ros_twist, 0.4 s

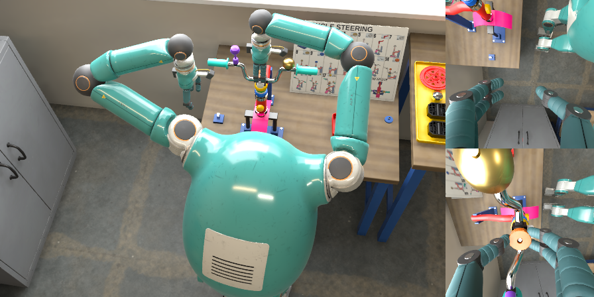R 435 90 377, 0 0 -100, -99 -13 0, 26, tips 0 -22 145, 12 20 146, -12 21 146. L 258 269 418, 3 -2 -100, -99 -13 -3, 53, tips 0 36 146, 12 -34 146, -12 -34 146. Base. Camera -630 -194 1704, 48 21 -85, 29 -95 -7

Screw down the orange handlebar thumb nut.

right_twist: {linear: {x: 0.000, y: 0.000, z: 0.000}, angular: {x: 0.00, y: 0.00, z: -2.19}}
right_gripper: {position: 0.011}
right_thumb: {thumb_x: 0.000, thumb_y: 0.000, thumb_z: 0.000}
right_index: {index_x: 0.000, index_y: 0.000, index_z: 0.000}
right_middle: {middle_x: 0.000, middle_y: 0.000, middle_z: 0.000}
left_twist: {linear: {x: 0.000, y: 0.000, z: 0.000}, angular: {x: 0.00, y: 0.00, z: 0.00}}
left_gripper: {position: 0.053}
left_thumb: {thumb_x: 0.000, thumb_y: 0.000, thumb_z: 0.000}
left_index: {index_x: 0.000, index_y: 0.000, index_z: 0.000}
left_middle: {middle_x: 0.000, middle_y: 0.000, middle_z: 0.000}
cmd_vel: {linear: {x: 0.000, y: 0.000}, angular: {z: 0.000}}
